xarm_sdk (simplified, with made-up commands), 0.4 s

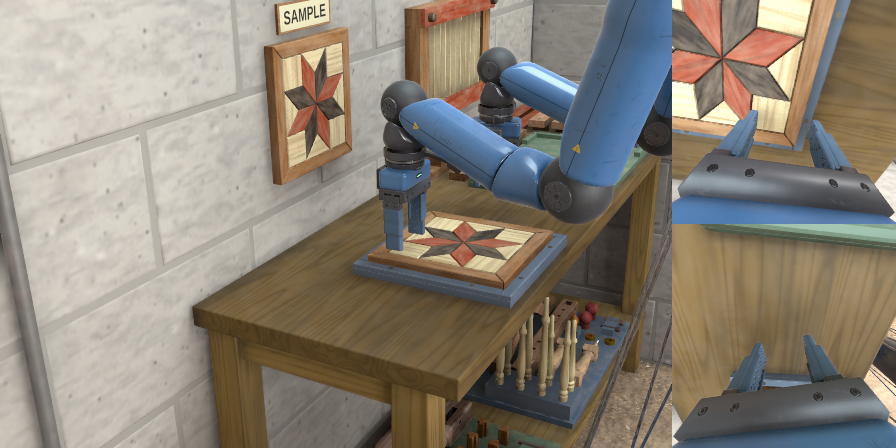R 454 -223 72, 0 0 -100, -97 -26 0, 54. L 481 109 69, 0 0 -100, 0 100 0, 71. Base. Camera -103 1246 580, 50 -79 -36, -85 -52 -4
right.set_servo_cartesian([454.2, -222.9, 71.8, 179.8, 0.2, -75.0])
right.set_gripper_position(484)
left.set_servo_cartesian([481.2, 109.2, 69.3, -180.0, -0.1, 179.8])
left.set_gripper_position(638)
base.move(0.0, 0.0, 0.0)

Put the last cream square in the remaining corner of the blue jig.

right.set_servo_cartesian([454.0, -222.4, 72.1, 179.8, 0.1, -75.0])
left.set_servo_cartesian([465.5, 205.0, 71.4, -180.1, -0.2, 179.9])
